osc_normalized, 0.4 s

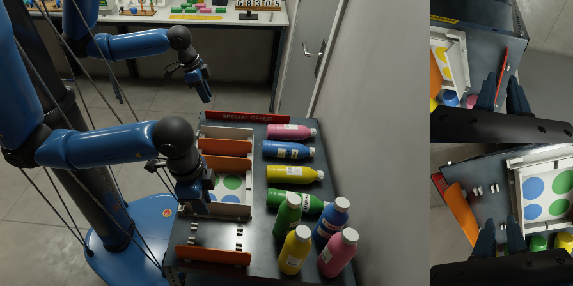R 366 -220 975, 19 0 -98, 0 100 0, 22. L 312 226 970, 34 0 -94, 0 100 0, 22. Base. Camera 442 -555 1517, -9 71 -70, 99 12 -2

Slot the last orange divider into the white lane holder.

[-0.043, -0.451, -0.018, 0.001, 0.064, -0.007, 0.54, 0.000, 0.000, 0.000, 0.000, 0.000, 0.000, 0.53, 0.000, 0.000, 0.000]
